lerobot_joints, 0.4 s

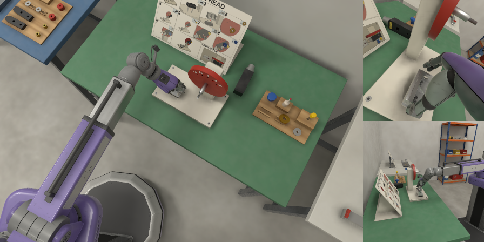R joints 19 88 151 -37 -80 105, 660 -329 92, 23 -8 -97, -42 -91 -3, 92, tips 15 -5 123, 24 101 120, 6 103 123, -8 30 69, -17 31 62. Torso joints 669. Base. Camera 181 -433 1201, 27 4 -96, 11 -99 -1
{"j1.pos": 19.1, "j2.pos": 87.9, "j3.pos": 150.7, "j4.pos": -37.2, "j5.pos": -80.4, "j6.pos": 104.7, "grip.pos": 99, "thumb_x.pos": 15.3, "thumb_y.pos": -5.3, "thumb_z.pos": 122.8, "index_x.pos": 23.7, "index_y.pos": 100.8, "index_z.pos": 120.0, "middle_x.pos": 6.0, "middle_y.pos": 103.4, "middle_z.pos": 123.2, "ring_x.pos": -8.0, "ring_y.pos": 29.6, "ring_z.pos": 69.4, "little_x.pos": -17.4, "little_y.pos": 31.0, "little_z.pos": 61.7, "t1.pos": 669.3, "forward.pos": 0.0, "left.pos": 0.0, "turn_left.pos": 0.0}

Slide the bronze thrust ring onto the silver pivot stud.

{"j1.pos": 19.1, "j2.pos": 90.1, "j3.pos": 149.3, "j4.pos": -37.1, "j5.pos": -82.3, "j6.pos": 103.3, "grip.pos": 100, "thumb_x.pos": 15.3, "thumb_y.pos": -9.3, "thumb_z.pos": 122.0, "index_x.pos": 23.5, "index_y.pos": 104.2, "index_z.pos": 119.1, "middle_x.pos": 5.9, "middle_y.pos": 105.5, "middle_z.pos": 123.4, "ring_x.pos": -9.1, "ring_y.pos": 31.2, "ring_z.pos": 75.1, "little_x.pos": -17.5, "little_y.pos": 31.7, "little_z.pos": 69.8, "t1.pos": 669.3, "forward.pos": 0.0, "left.pos": 0.0, "turn_left.pos": 0.0}
